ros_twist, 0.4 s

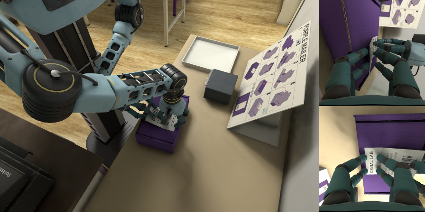R 418 7 890, 3 1 -100, -96 -29 -3, 20, tips 19 -18 131, 19 18 131, -19 18 131, -19 -18 131. L 334 -18 901, 87 27 -41, 39 13 91, 15, tips 19 16 131, 19 -16 131, -19 -11 129, -19 16 131. Base. Camera 626 -309 1535, -36 43 -83, 80 59 -5

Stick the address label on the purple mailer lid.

right_twist: {linear: {x: 0.001, y: 0.001, z: 0.000}, angular: {x: 0.00, y: 0.00, z: 0.00}}
right_gripper: {position: 0.021}
right_thumb: {thumb_x: -0.002, thumb_y: -0.002, thumb_z: -0.001}
right_index: {index_x: 0.000, index_y: 0.000, index_z: 0.000}
right_middle: {middle_x: 0.000, middle_y: 0.000, middle_z: 0.000}
right_ring: {ring_x: 0.000, ring_y: 0.000, ring_z: 0.000}
left_twist: {linear: {x: -0.092, y: -0.027, z: 0.002}, angular: {x: 0.00, y: 0.00, z: 0.00}}
left_gripper: {position: 0.015}
left_thumb: {thumb_x: 0.000, thumb_y: 0.000, thumb_z: 0.000}
left_index: {index_x: 0.000, index_y: 0.000, index_z: 0.000}
left_middle: {middle_x: 0.000, middle_y: -0.009, middle_z: 0.000}
left_ring: {ring_x: 0.000, ring_y: 0.000, ring_z: 0.000}
cmd_vel: {linear: {x: 0.000, y: 0.000}, angular: {z: 0.000}}
